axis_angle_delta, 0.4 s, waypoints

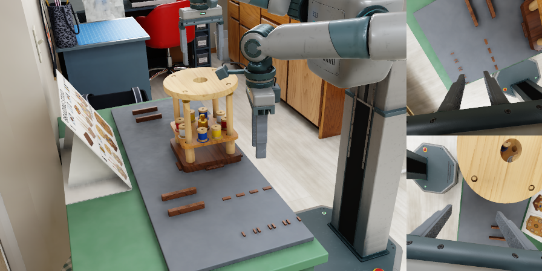R 507 -118 284, 0 0 -100, 100 -1 0, 106. L 527 367 211, 0 0 -100, -27 -96 0, 45. Base. Camera 917 1204 749, -25 -84 -48, -95 31 -5

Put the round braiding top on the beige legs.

right position: 0.8 -14.9 -5.4; rotation: -0.86 0.48 -0.17 0.4
left position: 0.0 0.0 0.0; rotation: 1.00 0.03 0.00 0.1
base: 0.0 0.0 0.0
